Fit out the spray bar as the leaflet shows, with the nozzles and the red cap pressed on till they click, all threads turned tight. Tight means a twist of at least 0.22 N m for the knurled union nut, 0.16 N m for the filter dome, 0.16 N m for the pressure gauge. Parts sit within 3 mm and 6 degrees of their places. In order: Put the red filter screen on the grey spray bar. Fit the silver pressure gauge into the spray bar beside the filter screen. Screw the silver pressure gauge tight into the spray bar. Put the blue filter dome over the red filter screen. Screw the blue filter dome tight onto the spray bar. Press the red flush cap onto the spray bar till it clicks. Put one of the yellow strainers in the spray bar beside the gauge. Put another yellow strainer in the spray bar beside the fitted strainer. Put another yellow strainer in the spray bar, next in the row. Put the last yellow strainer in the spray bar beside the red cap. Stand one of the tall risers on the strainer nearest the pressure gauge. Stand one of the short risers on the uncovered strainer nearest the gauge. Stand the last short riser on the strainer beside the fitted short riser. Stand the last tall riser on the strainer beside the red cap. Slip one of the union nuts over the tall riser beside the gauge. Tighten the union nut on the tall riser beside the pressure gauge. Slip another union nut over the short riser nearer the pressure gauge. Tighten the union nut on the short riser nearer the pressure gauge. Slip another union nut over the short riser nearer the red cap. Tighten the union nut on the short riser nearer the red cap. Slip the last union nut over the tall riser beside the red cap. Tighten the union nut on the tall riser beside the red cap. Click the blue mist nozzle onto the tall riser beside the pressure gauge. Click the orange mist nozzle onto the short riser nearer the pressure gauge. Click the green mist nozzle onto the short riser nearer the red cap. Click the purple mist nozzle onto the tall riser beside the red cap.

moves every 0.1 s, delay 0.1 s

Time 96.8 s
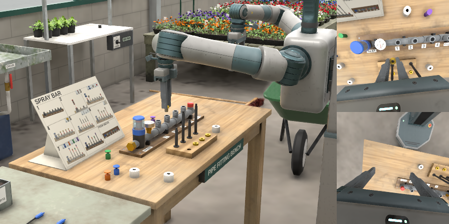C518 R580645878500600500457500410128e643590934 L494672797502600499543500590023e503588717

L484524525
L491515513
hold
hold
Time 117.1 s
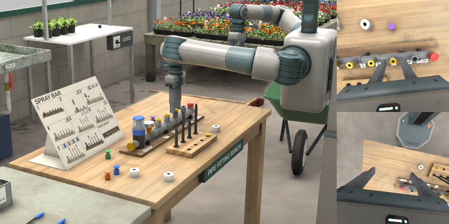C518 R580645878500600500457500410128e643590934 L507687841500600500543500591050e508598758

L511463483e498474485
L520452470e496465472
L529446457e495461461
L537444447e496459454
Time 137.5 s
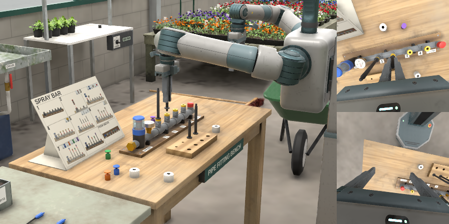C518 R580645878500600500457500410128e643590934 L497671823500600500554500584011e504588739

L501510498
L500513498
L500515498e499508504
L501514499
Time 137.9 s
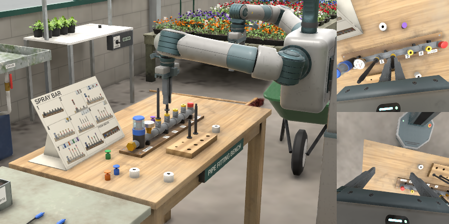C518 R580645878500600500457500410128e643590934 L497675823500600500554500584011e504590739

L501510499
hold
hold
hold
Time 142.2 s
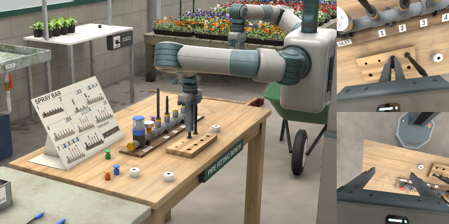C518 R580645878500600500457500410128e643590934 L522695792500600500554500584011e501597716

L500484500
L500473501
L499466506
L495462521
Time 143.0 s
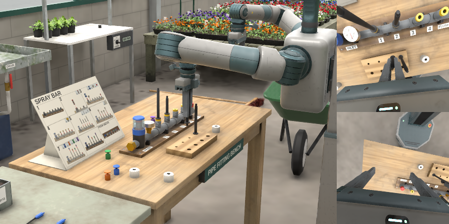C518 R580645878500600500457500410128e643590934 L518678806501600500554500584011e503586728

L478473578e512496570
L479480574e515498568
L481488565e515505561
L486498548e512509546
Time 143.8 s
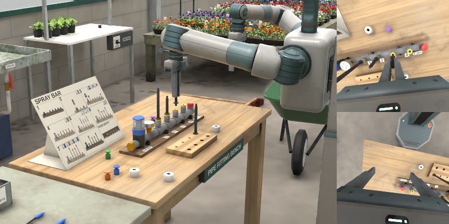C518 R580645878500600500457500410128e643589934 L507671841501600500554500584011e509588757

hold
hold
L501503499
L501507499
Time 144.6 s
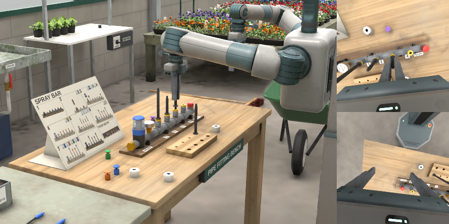C518 R580645878500600500457500410128e643589934 L507675841500600500554500584011e508591757

L500510499
hold
hold
hold
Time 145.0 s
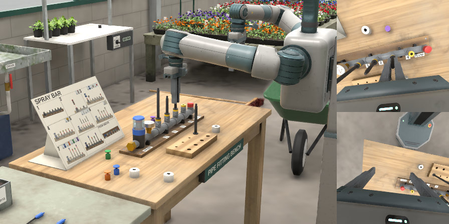C518 R580645878500600500457500410128e643589934 L507678841500600500554500584011e508592757

hold
L501500498500500500527
hold
hold
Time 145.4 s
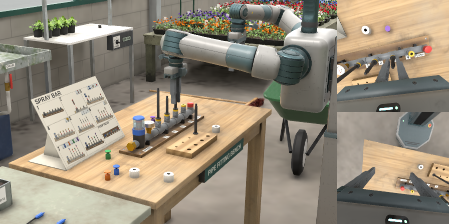C518 R580645878500600500457500410128e643589934 L507678841500600500554500584038e508592757

hold
L501499498
L506499495
L512500491
L519502483e497496490
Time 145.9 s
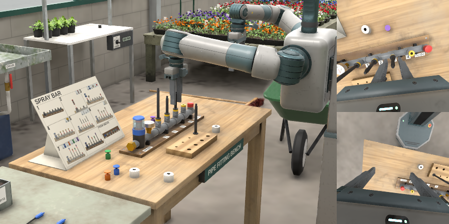C518 R580645878500600500457500410128e643589934 L508678840500600500554500584038e508592756

L523506473e495495483
L522514457
L520521444
L516526438
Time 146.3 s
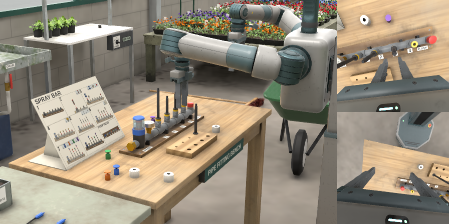C518 R580645878500600500457500410128e643590934 L515682829499600500554500584038e505591747

L513528441
L511524455
L510519470
L507511485
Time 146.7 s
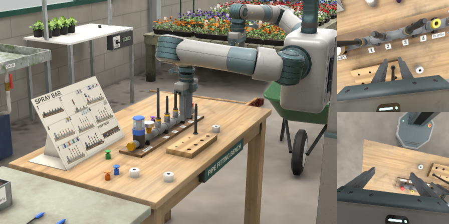C518 R580645878500600500457500410128e643590934 L519691813500600501554500584038e502595734

hold
hold
L501500498
hold
hold
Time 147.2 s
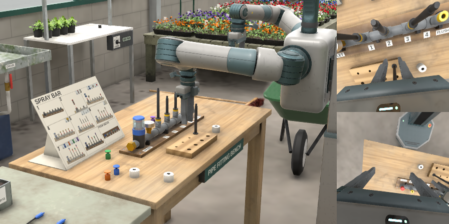C518 R580645878500600500457500410128e643590934 L520692812500600500554500584038e502596733

L504501496e500499500
L509504493e500499500
L518506487
L524507483
L524506483
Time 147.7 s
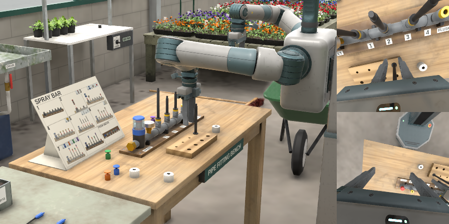C518 R580645878500600500457500410128e643590934 L523694809500600500554500584038e502595733

L519504486
L512502492
L506500496500500500462
L503500498
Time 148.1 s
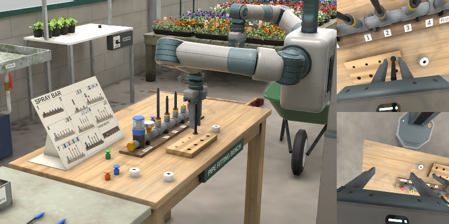C518 R580645878500600500457500410128e643590934 L529695806500600500554500584038e502596731

hold
hold
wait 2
L500492499
L500484499
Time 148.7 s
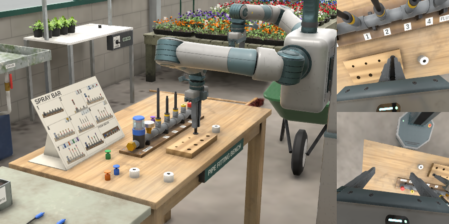C518 R580645878500600500457500410128e643590934 L530695805500600500554500584012e502596732

L500472501
L499465506
L495462523e506478517
L491463541e508481532
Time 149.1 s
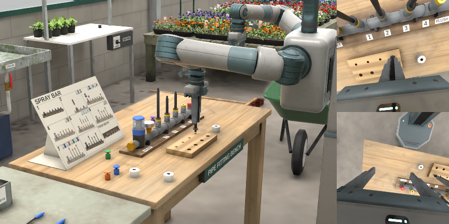C518 R580645878500600500457500410128e643590934 L529687807500600500554500584012e503590732

L487467561e511486548
L484471573e514494559
L482475580e518499567
L482479581e522503569
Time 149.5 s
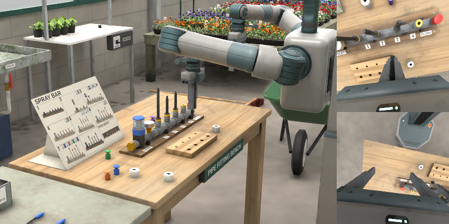C518 R580645878500600500457500410128e643590934 L524676826500600499554500584012e507586749

L483483578e525505567
L485487570
L488492554
L492497537
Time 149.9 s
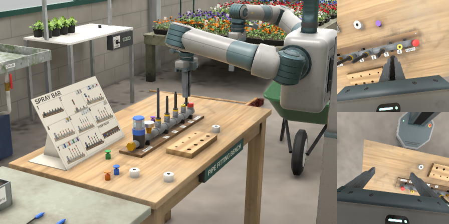C518 R580645878500600500457500410128e643590934 L518671853501600499554500584012e514588769

L495500519
hold
hold
hold
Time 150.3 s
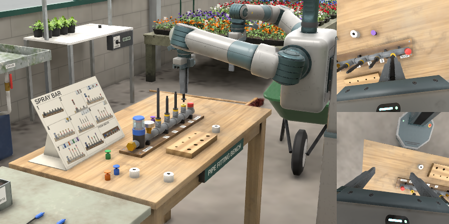C518 R580645878500600500457500410128e643589934 L517671858500600500554500584012e516589774

hold
L500503499
L500506499
L500511499
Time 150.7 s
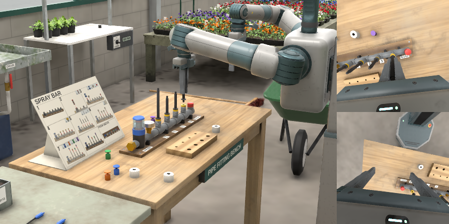C518 R580645878500600500457500410128e643590934 L517672858500600500554500584012e516590774

L501513498
L501514498
L501514498
L500510498
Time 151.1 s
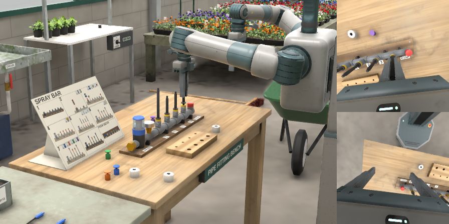C518 R580645878500600500457500410128e643590934 L517677858500600500554500584012e516593774

hold
hold
hold
L500501499500500500513
hold
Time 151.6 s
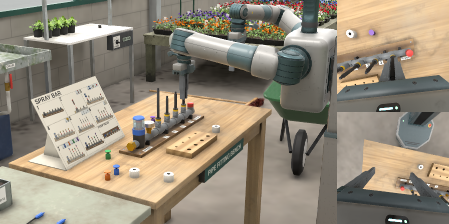C518 R580645878500600500457500410128e643590934 L517678858500600500554500584012e516594774

hold
L501498499
L504498497
L510498493
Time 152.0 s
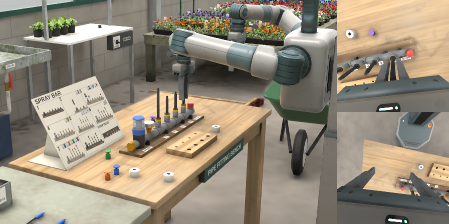C518 R580645878500600500457500410128e643590934 L517679858500600500554500584025e516594774

L514497487500499500500e497493493
L517495481500498500500
L514493469501494501540
L510495454501488502500
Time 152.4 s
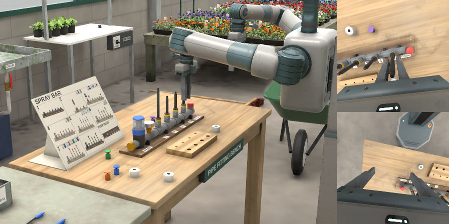C518 R580645878500600500457500410128e643589934 L521678855500600500553500585025e514591770

L503497437502481504500e480481448
L498500424502475505500e480480439
L495503416502472505500e482480434
L492506412501470505500
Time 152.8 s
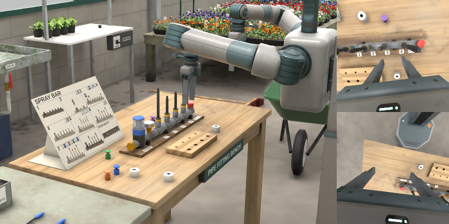C518 R580645878500600500457500410128e643590934 L522677835494600502534500594065e508584751

L489508411501469506500
L486509411500468506500
L483509411500468507500e494495433
L479509411499468507500e497498433
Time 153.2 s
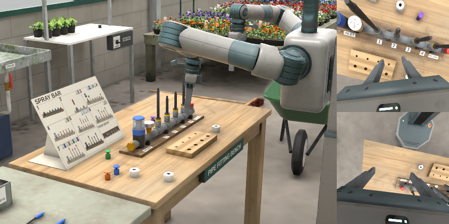C518 R580645878500600500457500410128e643590934 L518680807487599501500499600065e504581728

L475509412498468507500e500500434
L470509413497467506500e503503436
L466509415496467506500e505506437
L462509417496467506500e508507439
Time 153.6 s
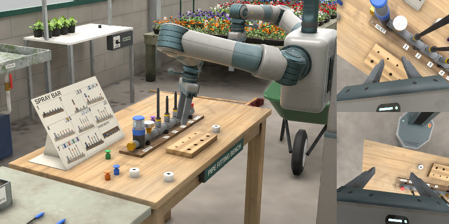C518 R580645878500600500457500410128e643590934 L510683779481598494465499594065e505581706

L459509419495467507500e508520439
L456509420495467506500e510525442
L453509421494467506500e511524448
L451509422494467505500e512524455
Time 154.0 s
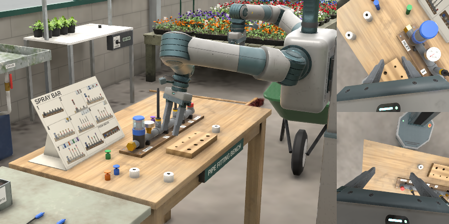C518 R580645878500600500457500410128e643590934 L497686753479596482433500575065e509587686

L450509424493467505500e512524459
L450510425493467505500
L453510429493469504500
L458510435493471503500
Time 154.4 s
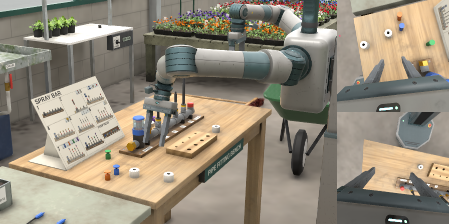C518 R580645878500600500457500410128e643590934 L481689729484594468411500545065e513594673

L467509448494476503500
L477508463495483502500
L486505477497489502500
hold
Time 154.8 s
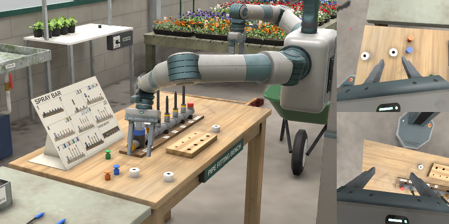C518 R580645878500600500457500410128e643590934 L471693712492591460402500521065e514598671

hold
L500500499
hold
hold
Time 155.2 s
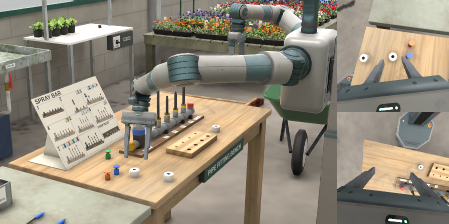C518 R580645878500600500457500410128e643590934 L470693711492591459402500518065e514598671

hold
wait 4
L501504498
L500511495
L499523489
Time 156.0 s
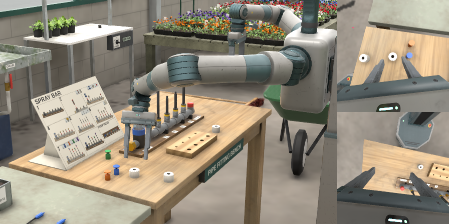C518 R580645878500600500457500410128e643590934 L469694710492591458402500518065e514599671

L498532485e500522497
L498532484
L499526487
L499515492
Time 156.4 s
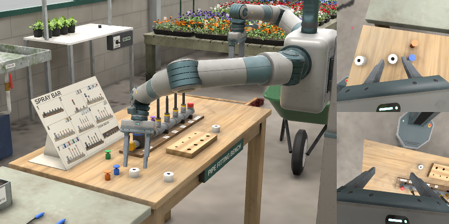C518 R580645878500600500457500410128e643590934 L469704706493591458402500518065e514605669

L500507497500500500460
L500501499500500500460
L501500500500500500460
L501499500500500500463
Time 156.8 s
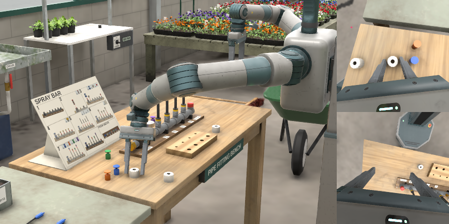C518 R580645878500600500457500410128e643590934 L468707705493591458402500518037e514606669

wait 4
L502494501
L503489503500498500500
L507481511500492500500
L511474522500485500500
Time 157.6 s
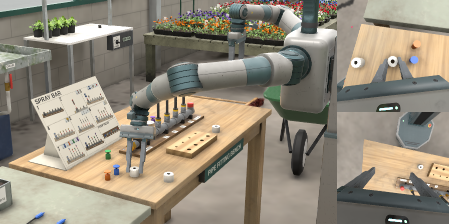C518 R580645878500600500457500410128e643590934 L469704706494591458401500515037e514605669

L515466536500473500500
L519458548500461500500
L521453559500449500500e481484547
L522450567500441499500
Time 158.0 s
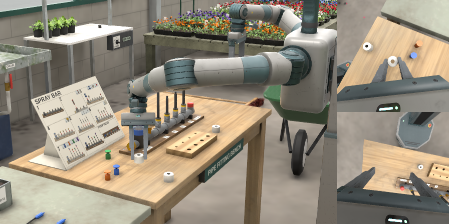C518 R580645878500600500457500410128e643590934 L474692720509591459403499477037e510601678

L521448572500435499500
L520448576500431499500e488486542
L519449577500429499500e492485533
L517449578500428499500e496483523
